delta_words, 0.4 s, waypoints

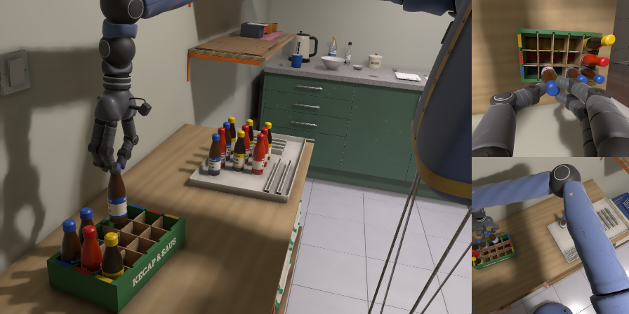R -254 423 911, -3 100 -9, -41 -9 -91, 13, tips 0 -17 175, 15 19 177, -15 19 177. Base. Camera 663, 3 39 92, 100 -7 0

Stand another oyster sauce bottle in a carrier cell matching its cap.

R left 25 near 39 ccw 1 tipleft 1 close 13t500525487i500480492m500480492 B500500500
